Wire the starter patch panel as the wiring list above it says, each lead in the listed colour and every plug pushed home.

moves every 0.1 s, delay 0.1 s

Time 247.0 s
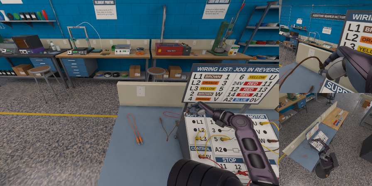C536 R569601347436569534491450586001t514529604i513548605m506537553r491536547l481535543e588607253 E457535

R531522484500499518500e492509497
R523526493500499514500
R513525502499499510500
R504516505
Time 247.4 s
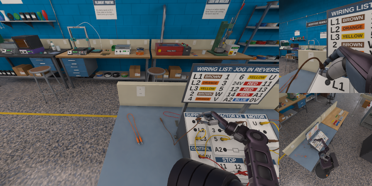C536 R580610342421552533502448586002t513529604i513548605m506538553r491536547l481535543e583611251 E457535

hold
Rt501517494i503483493
Rt501511497i502489496
Rt501509498i502491497
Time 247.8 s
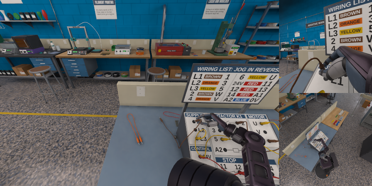C536 R581613343420550532502449586002t512529604i513549605m506538553r491536547l481535543e582613254 E457535

Rt501509497
hold
R498500501
hold
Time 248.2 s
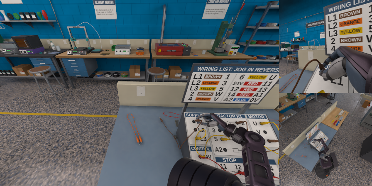C536 R581613343420551532502449586003t512528604i514549605m506538553r491536547l481535543e582612254 E457535

R498499501
R498499501
Rt503510497
hold
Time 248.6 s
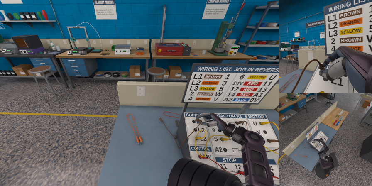C536 R581613343420551532502449586003t512528604i514549605m506538553r491536547l481535543e583612254 E457535

R499500500497500500500
R499501501491500501500
R498501502490500501500
R498501502
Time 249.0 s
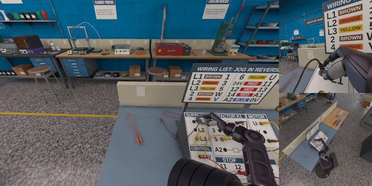C536 R581613344419552528503456590003t513528604i514549605m506538553r491536547l481535543e584611254 E457535

R499502502
R499504503
R498505503
R498505503
